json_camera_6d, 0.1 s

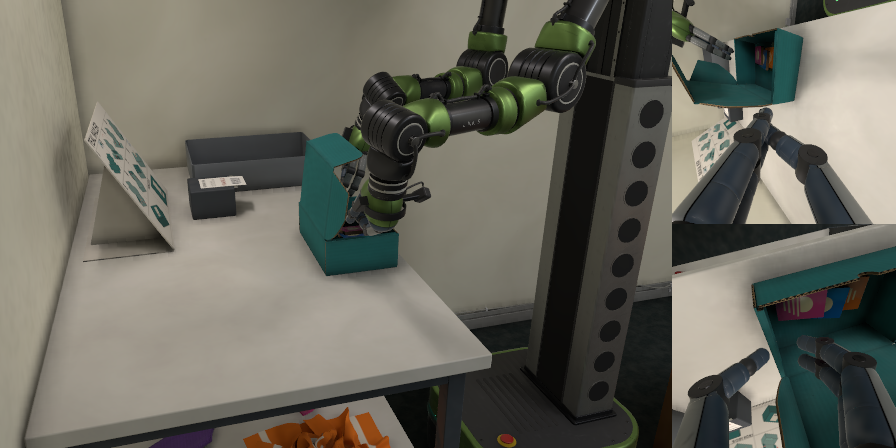R 22 -87 1456, -32 94 9, 19 16 -97, 30, tips 0 -25 145, 12 23 146, -12 23 146. L 45 4 1086, -24 33 91, 19 94 -29, 0, tips 0 -19 141, 12 -22 158, -12 -21 158. Base. Camera 1375, 0 -93 -38
{"right": {"position": [0.022, -0.087, 1.456], "rotation": [0.928, 0.291, 0.234, 0.194, 0.161, -0.968], "gripper": 0.030, "thumb": [0.000, -0.025, 0.145], "index": [0.012, 0.023, 0.146], "middle": [-0.012, 0.023, 0.146]}, "left": {"position": [0.045, 0.004, 1.086], "rotation": [0.953, -0.104, 0.285, 0.190, 0.938, -0.291], "gripper": 0.000, "thumb": [0.000, -0.019, 0.141], "index": [0.012, -0.022, 0.158], "middle": [-0.012, -0.021, 0.158]}, "base": [0.000, 0.000, 0.000]}

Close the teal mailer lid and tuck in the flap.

{"right": {"position": [0.034, -0.094, 1.436], "rotation": [0.915, 0.394, -0.090, -0.057, -0.094, -0.994], "gripper": 0.030, "thumb": [0.000, -0.024, 0.145], "index": [0.012, 0.023, 0.146], "middle": [-0.012, 0.022, 0.146]}, "left": {"position": [0.028, 0.004, 1.081], "rotation": [0.953, -0.109, 0.282, 0.192, 0.939, -0.285], "gripper": 0.000, "thumb": [0.000, -0.030, 0.131], "index": [0.012, -0.018, 0.157], "middle": [-0.012, -0.018, 0.158]}, "base": [0.000, 0.000, 0.000]}
